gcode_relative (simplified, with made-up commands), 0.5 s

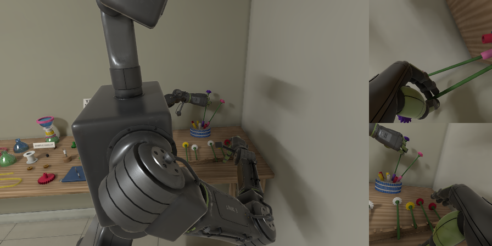R 405 316 116, -11 65 -75, 56 67 49, 96, tips 15 -12 123, 21 106 124, 4 106 125, -13 107 122, -28 104 102. L 423 732 218, 65 71 -28, -72 69 9, 4, tips 15 -37 125, 24 -56 125, 7 -56 125, -10 -41 62, -21 -40 56. Base. Camera 63 -461 637, 16 90 -41, 98 -19 -4

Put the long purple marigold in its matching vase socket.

T2 G91 G1 X-1.9 Y0.2 Z-7.1 A0.0 B0.0 C0.0 S0.0
